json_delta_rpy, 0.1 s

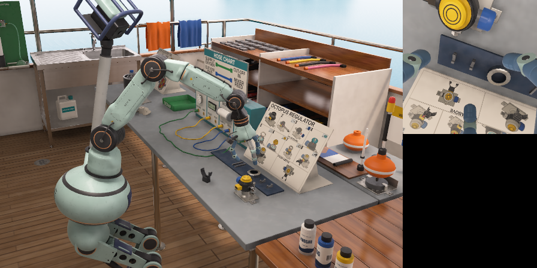R 537 -211 148, 24 -9 -97, -6 99 -10, 91, tips 0 -58 147, 44 25 146, -45 26 147. Base. Camera 50 -1683 883, 17 91 -38, 98 -19 0

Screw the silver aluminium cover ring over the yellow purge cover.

{"arm": {"position": {"x": 5.5, "y": 12.8, "z": -4.8}, "rotation": {"roll": -1.3, "pitch": -0.6, "yaw": 3.7}, "grip": 0.55, "thumb": {"thumb_x": 0.0, "thumb_y": 2.9, "thumb_z": 0.0}, "index": {"index_x": 2.0, "index_y": 0.3, "index_z": -0.1}, "middle": {"middle_x": -2.8, "middle_y": 1.2, "middle_z": -0.1}}}
